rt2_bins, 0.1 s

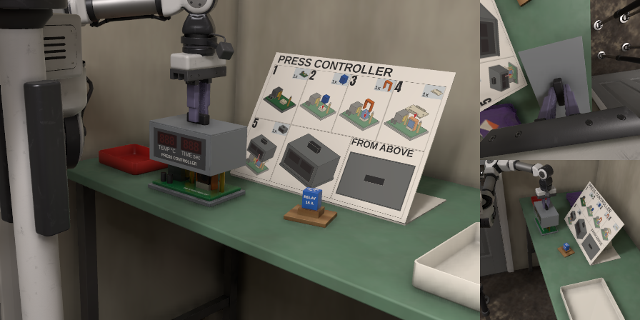R 613 10 160, 1 0 -100, -100 6 -1, 15. Base. Camera -283 -717 394, 79 55 -27, 58 -81 4

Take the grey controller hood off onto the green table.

0 127 115 137 128 128 115 255 128 128 128
